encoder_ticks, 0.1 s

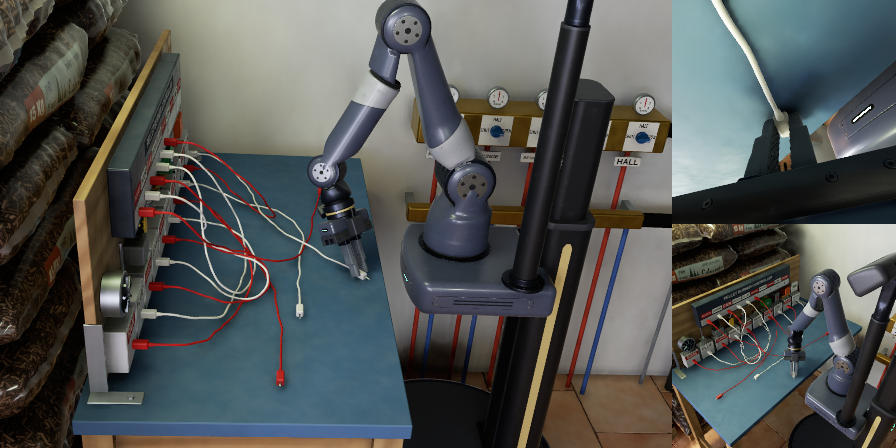R joints -5 33 119 30 52 -152, 284 107 17, -35 36 -87, -73 -68 1, 13. Torso joints 484. Base. Camera 448 1558 900, -7 -88 -47, -100 4 6
1991,2421,3407,2387,2635,323,13,484,0,0,2048

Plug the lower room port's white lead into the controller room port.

1993,2387,3407,2379,2662,349,0,484,0,0,2048
